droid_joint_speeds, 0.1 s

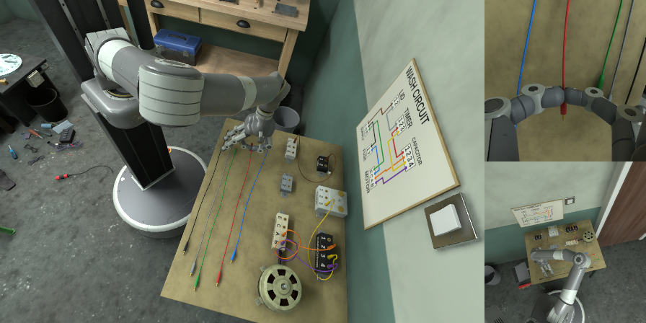R joints 13 68 69 118 127 -88 86, 420 252 39, 2 -20 -98, -80 -59 10, 0, tips 0 -13 157, 30 109 169, 0 7 159, -30 109 169. Torso joints 771. Base. Camera 706 -200 760, -31 45 -84, 71 70 11

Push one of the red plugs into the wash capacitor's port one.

[0.01, -0.02, 0.01, 0.02, 0.01, 0.00, 0.01, 1.00, 0.000, 0.000, 0.000, 0.000, 0.038, -0.018, 0.000, 0.000, 0.000, 0.000, 0.019, -0.011, 0.001, 0.000, 0.000, 0.00]
